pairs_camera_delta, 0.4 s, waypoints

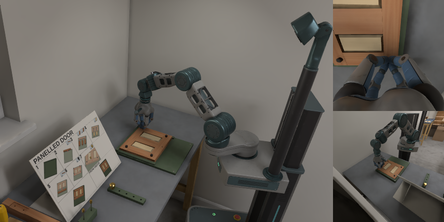R -133 82 1781, -10 85 52, -37 -51 78, 2, tips 0 -10 158, 10 0 158, 0 11 159, -10 0 158. Base. Camera 1850, 10 -85 -51

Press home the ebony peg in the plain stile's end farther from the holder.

position x=-1 y=+11 z=+6 rotation rx=-0.2 ry=+0.1 rz=-0.2 grip=-2 thumb thumb_x=+0 thumb_y=+8 thumb_z=-4 index index_x=-12 index_y=+0 index_z=-6 middle middle_x=+0 middle_y=-12 middle_z=-6 ring ring_x=+11 ring_y=+0 ring_z=-5 | base forward=+0 left=+0 turn_left=+0.0
